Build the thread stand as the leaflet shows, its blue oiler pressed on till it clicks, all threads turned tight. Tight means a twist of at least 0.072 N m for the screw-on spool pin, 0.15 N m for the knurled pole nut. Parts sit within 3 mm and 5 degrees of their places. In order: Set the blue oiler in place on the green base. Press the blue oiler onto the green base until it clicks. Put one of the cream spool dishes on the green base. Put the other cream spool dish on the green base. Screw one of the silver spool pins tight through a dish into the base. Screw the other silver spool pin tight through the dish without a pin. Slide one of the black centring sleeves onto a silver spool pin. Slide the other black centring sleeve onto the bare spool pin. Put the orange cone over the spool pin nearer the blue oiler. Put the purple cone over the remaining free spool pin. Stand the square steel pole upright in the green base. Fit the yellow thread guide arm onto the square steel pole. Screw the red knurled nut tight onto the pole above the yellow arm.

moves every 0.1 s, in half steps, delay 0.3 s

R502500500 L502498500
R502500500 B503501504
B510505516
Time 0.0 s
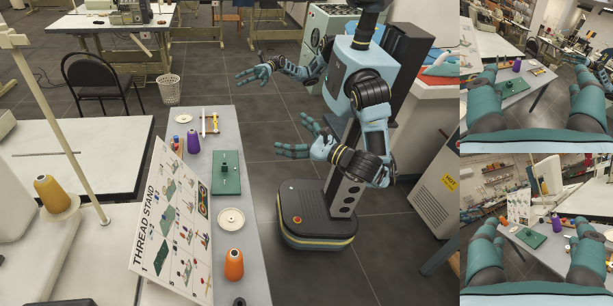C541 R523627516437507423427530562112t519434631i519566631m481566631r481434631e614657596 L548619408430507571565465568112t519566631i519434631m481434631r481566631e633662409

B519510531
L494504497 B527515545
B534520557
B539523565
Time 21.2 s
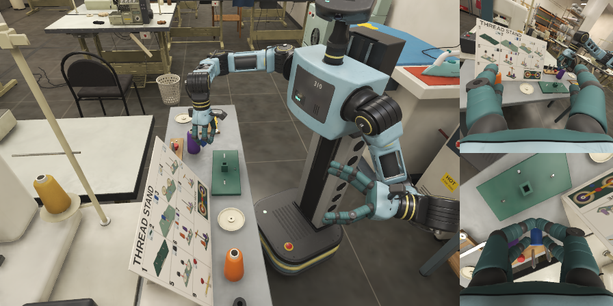C541 R484648440495600494468493406000t519494627i519505626m481517631r481483631e489606517 L562619350405507531527465590112t519566631i519434631m481434631r481566631e636662389

R596594475515470567500t500503498i500497498m500487495r500513495e532436347
R561620481511472562500t500510496i500486494m500478491r500521491e546468347
R532624486506474555500t500512495i500482492m500475489r500525489e554510364
R515604496503482537500
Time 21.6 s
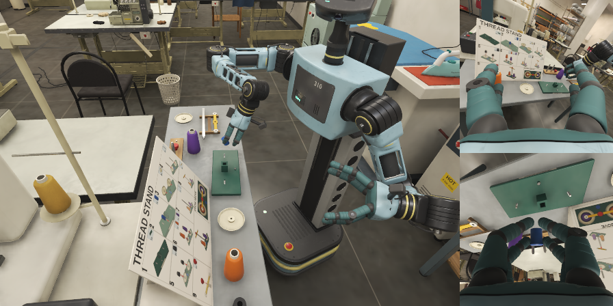C541 R506654438454589502487496401008t519488630i519512629m481518631r481482631e491596498 L562619350405507531527465590112t519566631i519434631m481434631r481566631e636662389

R506576501501490520500t500502500i500497499m500484494r500516494
R504542503t500495502i500507502m500494498r500506498
Rt500494503i500508503m500495499r500505499
R502504502
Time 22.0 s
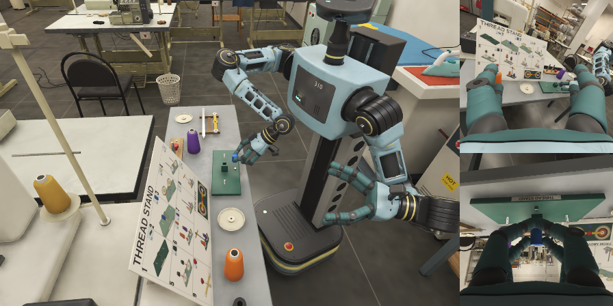C541 R511675436428570498502499400000t519493628i519505627m481517631r481483631e498599479 L562619350405507531527465590112t519566631i519434631m481434631r481566631e636662389

Rt500503498i500496498m500487495r500513495
Rt500511495i500486493m500478491r500522491
Rt500512494i500483492m500476489r500524489
R500504500500500498500t500509496i500487494m500476489r500524489
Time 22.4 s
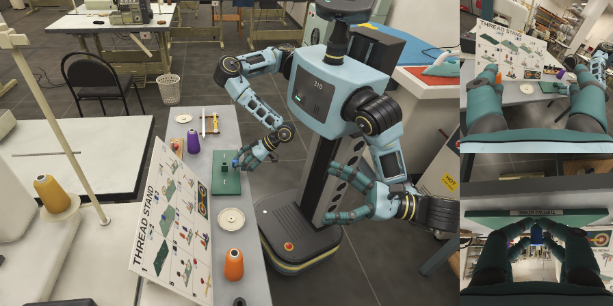C541 R511677436428569497503499400008t519488630i519512629m481518631r481482631e499600478 L562619350405507531527465590112t519566631i519434631m481434631r481566631e636662389

R500506500501500496500t500501500i500497499m500484494r500516494
R500510500t500495502i500507503m500494498r500506498
R502510502t500494503i500508503m500495499r500505499
R502510502m500495498
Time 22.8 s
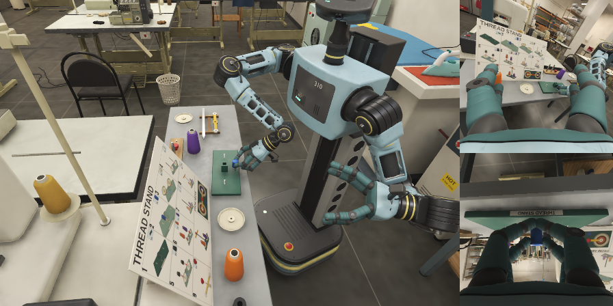C541 R511678435429570497503499400000t519494628i519506627m481517631r481483631e499601478 L562619350405507531527465590112t519566631i519434631m481434631r481566631e636662389

R502510502t500502499i500497499m500487496r500512496
R502510502t500509496i500487494m500480492r500520492
R502510502t500510495i500485493m500478490r500522490
R500498502m500479491r500521491
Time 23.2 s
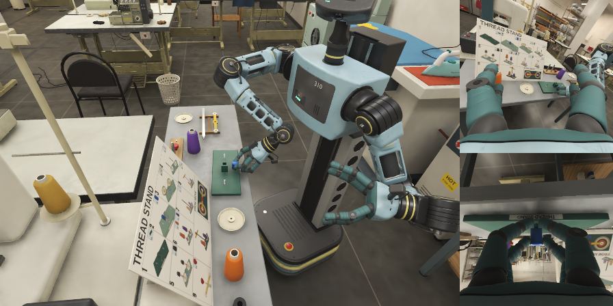C541 R511679435429571497503499400008t519488630i519512629m481518631r481482631e499602478 L562619350405507531527465590112t519566631i519434631m481434631r481566631e636662389

R500498502t500504497i500493496m500480491r500520491
Rt500504498
hold
Ri500494497
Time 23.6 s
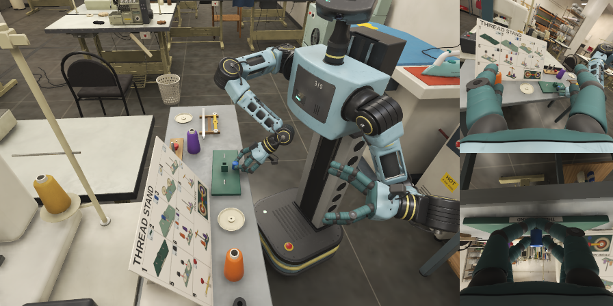C541 R511680435429571497503499400000t519494628i519506627m481516631r481483631e499602478 L562619350405507531527465590112t519566631i519434631m481434631r481566631e636662389

Rt500504499
Rt500501500i500499499m500485494r500515494
Rt500494502i500509503m500495498r500505498
R502502502t500494502
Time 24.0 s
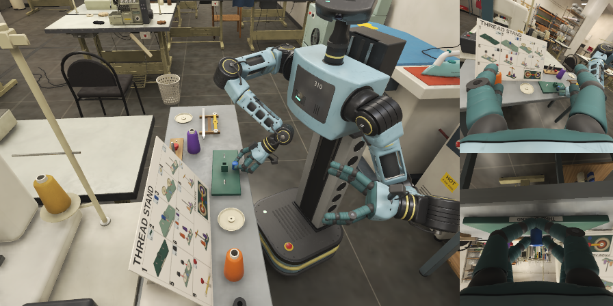C541 R511680435429571497503499400000t519493628i519505627m481516631r481483631e499602478 L562619350405507531527465590112t519566631i519434631m481434631r481566631e636662389

R502504502t500496501i500505502m500493498r500507498
R502506502t500505498i500493497m500484494r500516494
R500508502t500512494i500483491m500476489r500524489
R500508502t500512495i500483492m500475489r500525489
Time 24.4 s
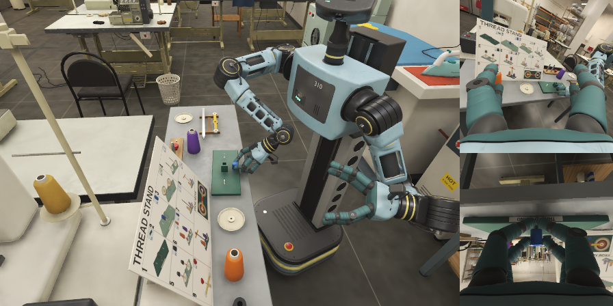C541 R511680435429571497503499400007t519489629i519512629m481517631r481482631e499602478 L562619350405507531527465590112t519566631i519434631m481434631r481566631e636662389

R502506502t500506497i500490495m500478490r500523490
Rt500499501i500500501m500487495r500513495
Rt500494503i500508504m500496499r500505499
R500502502t500494503
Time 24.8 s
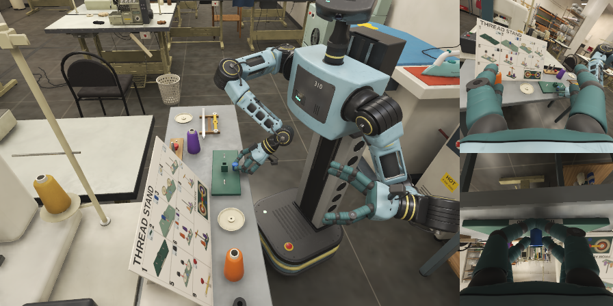C541 R511681435429571497503499400000t519494627i519505626m481516631r481483631e499603478 L562619350405507531527465590112t519566631i519434631m481434631r481566631e636662389

Rt500497501i500505502m500493498r500507498
Rt500505497i500492496m500484493r500517493
Rt500507497m500483493
Rt500499500i500498499m500491497r500509497
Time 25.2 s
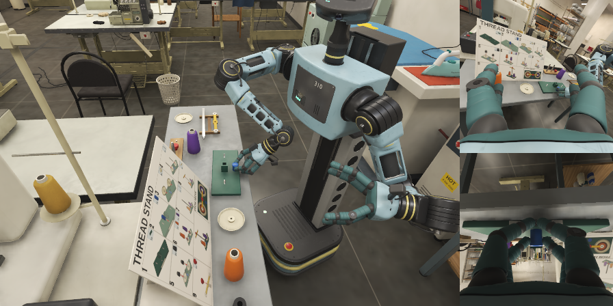C541 R511682435429571497503499400006t519489630i519511629m481517631r481482631e499603477 L562619350405507531527465590112t519566631i519434631m481434631r481566631e636662389

R500500502t500487503i500513503m500502499r500498499
Rt500483503i500518504m500508500r500493500
Rt500487502m500508500r500493500
Rm500507501r500494501
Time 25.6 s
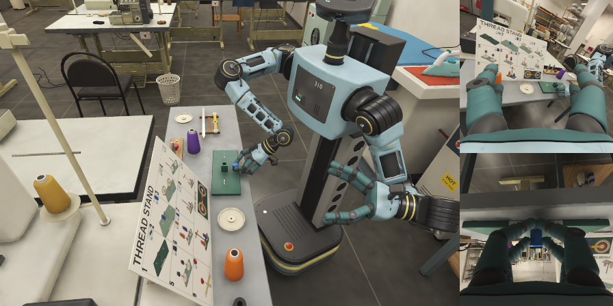C541 R511682435429571497503499400000t519491628i519507627m481517631r481483631e499603477 L562619350405507531527465590112t519566631i519434631m481434631r481566631e636662389

Rm500503501r500497501
Rr500499500
hold
Rm500499500r500501500
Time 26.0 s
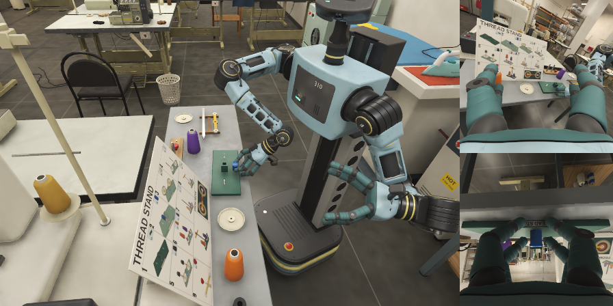C541 R511682435429571497503499400031t519476631i519523631m481525631r481476631e499603478 L562619350405507531527465590112t519566631i519434631m481434631r481566631e636662389

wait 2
R510478503t500498500i500502500m500502500r500498500
R518458503498504498500
R520450501497530490500e505472491 Le500500500
R516454498497562481500e515460480
R512460498495588475500e515452482
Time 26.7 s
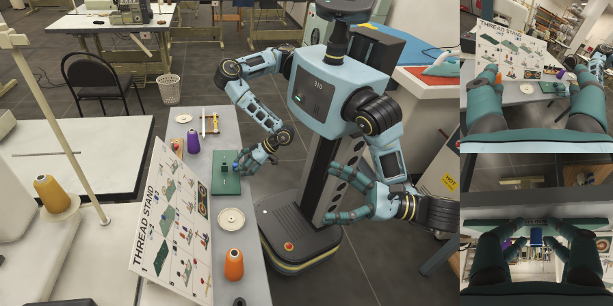C541 R513679435430571498502499400034t519475631i519525631m481525631r481475631e499602478 L562619350405507531527465590112t519566631i519434631m481434631r481566631e636662389

R510460497490600470500e507468495
R510462499484602471500e492488515
R508464501480604473500
R504466503477604477500
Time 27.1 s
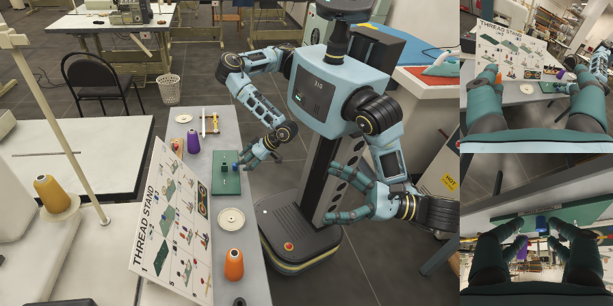C541 R515671435445580524458498409036t519474631i519526631m481526631r481474631e501595475 L562619350405507531527465590112t519566631i519434631m481434631r481566631e636662389

R501466504475604480500
R495468507472604486500
R488470510469604490500e467502576
R480480513466604495500e470496581
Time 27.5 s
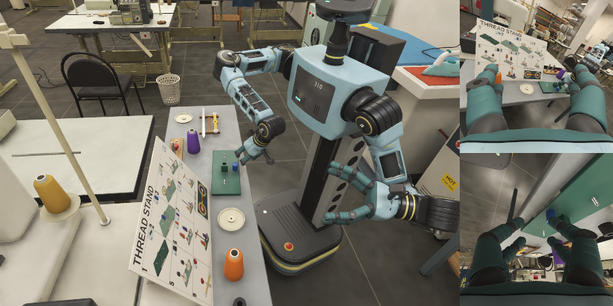C541 R517665436478591536412498452036t519474631i519526631m481526631r481474631e496597482 L562619350405507531527465590112t519566631i519434631m481434631r481566631e636662389

R474490514467604501500
R472502514469604508500e477516588
R472512514470602512500e485518579
R480520511474598514500e490518567 Le500500498
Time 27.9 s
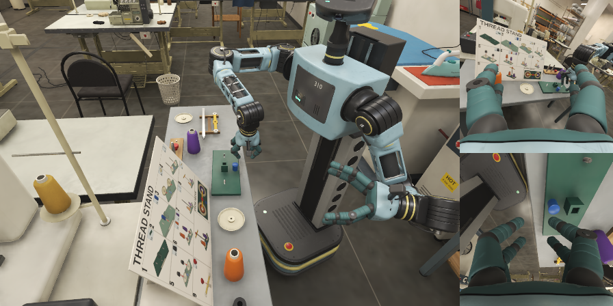C541 R515662437502597523401499514036t519474631i519526631m481526631r481474631e491597497 L562619350405507531527465590112t519566631i519434631m481434631r481566631e636662389

R489528508478588515500e493512551
R495534505484562512500 Le500496502
R497536504491534507500
R502528502
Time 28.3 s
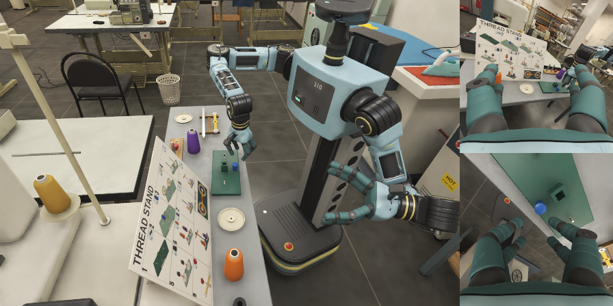C541 R511665438503600505426499568036t519474631i519526631m481526631r481474631e489600509 L562619350405507531527465590112t519566631i519434631m481434631r481566631e636661389

hold
hold
hold
hold
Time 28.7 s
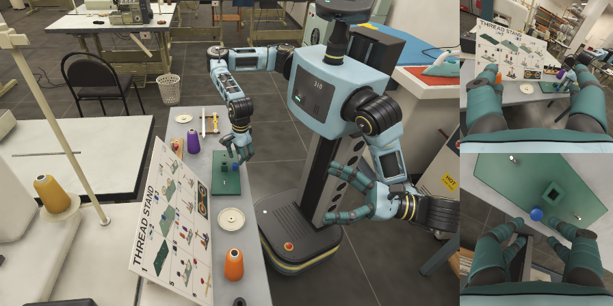C541 R510670438500600500437500578036t519474631i519526631m481526631r481474631e489603510 L562619350405507531527465590112t519566631i519434631m481434631r481566631e636662389

R500514502
R500530502500500502500
R499538504e501514496
R499536504e501510496
R502524502
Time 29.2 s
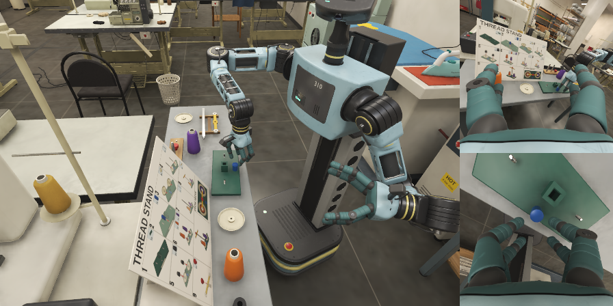C541 R510672438500600500437500578036t519474631i519526631m481526631r481474631e489604510 L562619350405507531527465590112t519566631i519434631m481434631r481566631e636662389

R502512502
hold
Rt500506500i500494500m500493500r500506500
Rt500512500i500488500m500487500r500512500
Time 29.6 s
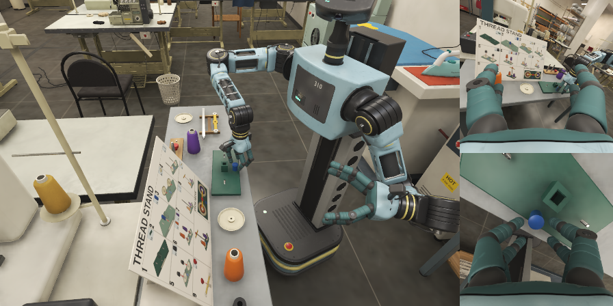C541 R510677438499600501437499578036t519474631i519526631m481526631r481474631e489605509 L562619350405507531527465590112t519566631i519434631m481434631r481566631e636662389

Rt500512500r500512500
Rt500504499i500494499m500493498r500506498
Rt500511495i500481492m500482492r500518492
R500500502t500521489i500467482m500471482r500529483
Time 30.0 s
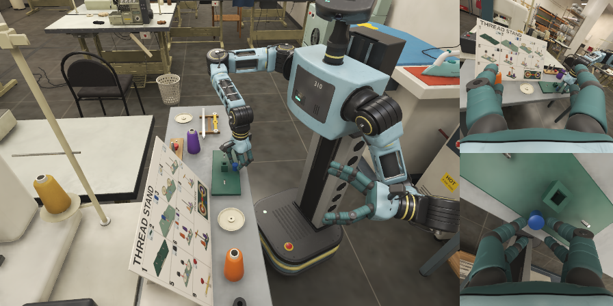C541 R510677438499600500437499578021t519482631i519519631m481517632r481482631e489605509 L562619350405507531527465590112t519566631i519434631m481434631r481566631e636662389

Rt500525486i500462476m500468478r500533479
Rt500525486i500462475m500475482
Rt500526486i500459473m500473481r500527481
Rt500526487
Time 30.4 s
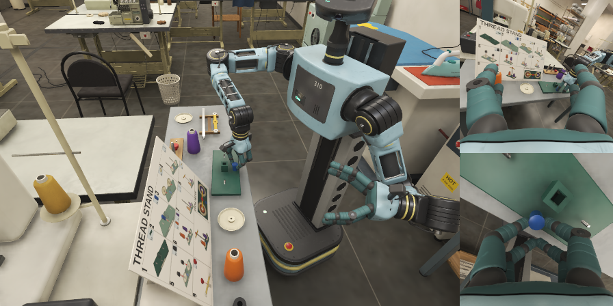C541 R510677438499600500437499578017t519484630i519517631m481505626r481495626e489605509 L562619350405507531527465590112t519566631i519434631m481434631r481566631e636662389

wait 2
R500502502
R502506502
R502508502
R500510502
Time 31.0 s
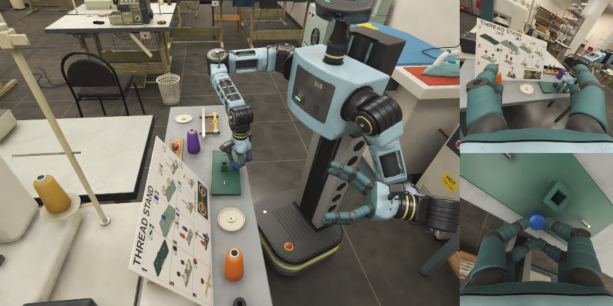C541 R510677438499600500437499578017t518485629i519517631m481505626r481495626e489605509 L562619350405507531527465590112t519566631i519434631m481434631r481566631e636662389

R500512502
R500516502
R500518502
R500520502
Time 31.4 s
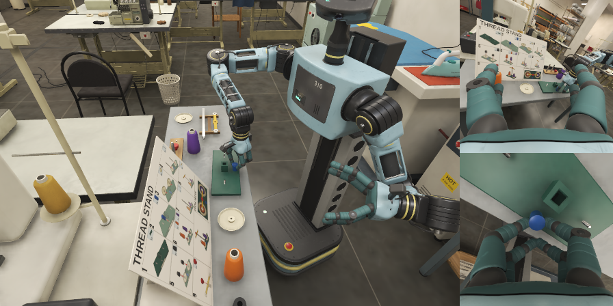C541 R510678438499600500437499578016t518485629i519517631m481505626r481495626e489606509 L562619350405507531527465590112t519566631i519434631m481434631r481566631e636661389

hold
hold
hold
R498514502
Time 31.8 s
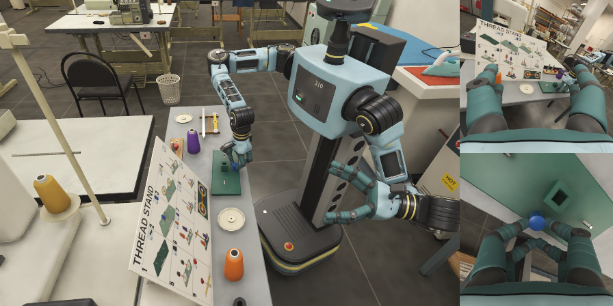C541 R510679438498600500437499578016t518485629i519517630m481505626r481495626e489606509 L562619350405507531527465590112t519566631i519434631m481434631r481566631e636661389

R498510502
R498506502
R500502502
R500500502
R500496502
hold
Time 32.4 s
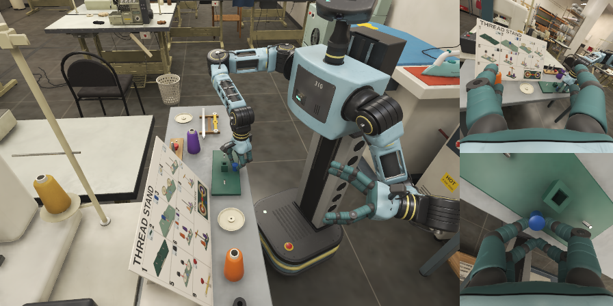C541 R510678438498600500437499578016t518484630i519517630m481505626r481495626e489606509 L562619350405507531527465590112t519566631i519434631m481434631r481566631e636662389

hold
Rt500521490i500468482m500479486r500521486
Rt500507497i500488496m500492496r500508496
Rt500499500i500501500m500501500r500499500
Rt500497500i500503500m500503500r500497500
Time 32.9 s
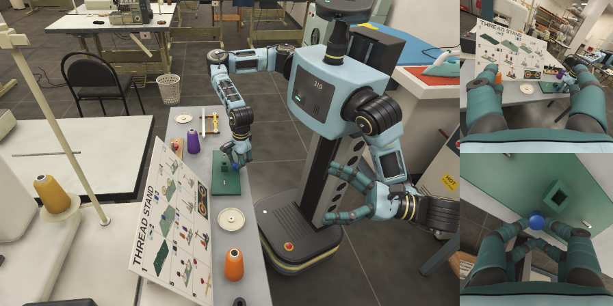C541 R510678438499600501437499578017t518484630i519517630m481505626r481495626e489606509 L562619350405507531527465590112t519566631i519434631m481434631r481566631e636662389

Rt500496500i500505500m500505500r500495500
Rt500491500i500509500m500514502r500487502
Rt500491500i500507500m500515503r500485503
Rt500496501i500504500m500514503r500487503
Rm500509502r500491502
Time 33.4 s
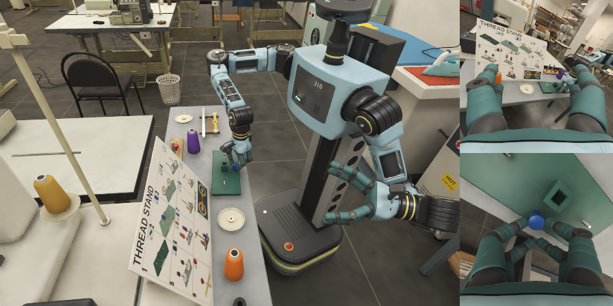C541 R510678438499600500437499578025t518480630i519521631m481509627r481491627e489606510 L562619350405507531527465590112t519566631i519434631m481434631r481566631e636662389

Rr500495502
Rm500503501
R500498502r500498501
hold
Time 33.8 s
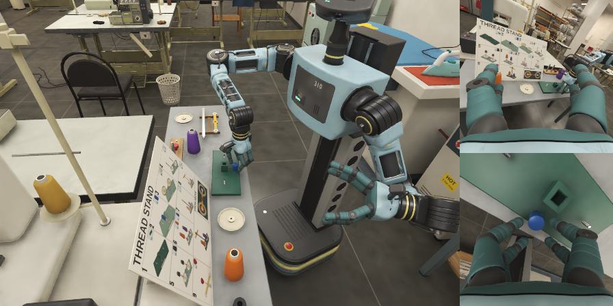C541 R510678438499600500437499578036t518474631i519526631m481524630r481477630e489606510 L562619350405507531527465590112t519566631i519434631m481434631r481566631e636662389

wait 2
R502480502t500494500i500506500m500506500r500494500 L487494508497502493500t500495500i500505500m500505500r500495500
R500458502t500482500i500518500m500518500r500482500 L467494518494506485500
R491432507t500471500i500529500m500529500r500471500 L439508532490512472500t500495500i500505500m500505500r500495500
R476418513t500474500i500527500m500527500r500473500 L417526543484516459500t500496500i500505500m500505500r500495500
R455418534e501456549 L400544552477520448500t500493502i500511503m500511503r500489503
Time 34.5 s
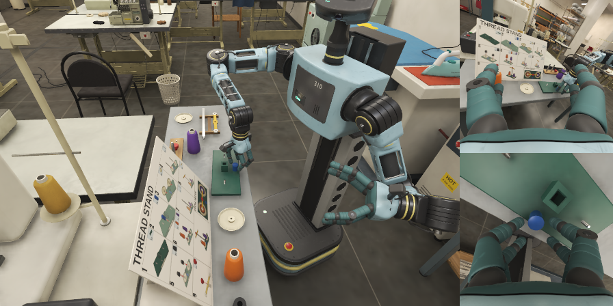C541 R510676438499600500437499578041t518471631i519528631m481528631r481472631e489604510 L560619350406509532527465590111t519563631i519436631m481436631r481564631e637661387

R436426553498500502500 L390556559472522441500t500498500i500502500m500502500r500498500
R424440568493506509500 L386564562467524437500t500492501i500512502m500512502r500488502
R419454573486510516500m500502500 L390566563465526436500t500503499i500497499m500497499r500503499
R430470563485510518500 L412558550467520447500t500495501i500508501m500508501r500492501
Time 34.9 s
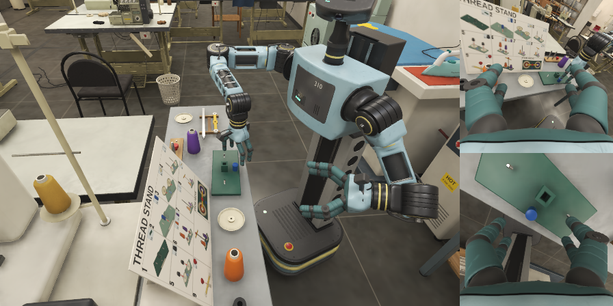C541 R503661443499600500437499578098t518443631i519557631m481556631r481444632e489598518 L543626359418540540528468590095t519556632i519445633m481445633r481555633e637652370

R445480547487510518500 L438548536471514460500t500504499i500494498m500494498r500506498e449352408
R457484534492508515500 L454540522476510468500e440396441
R461486531492508515500 L459536516480508473500e422456465
R455488534490508517500 L451542519478512471500
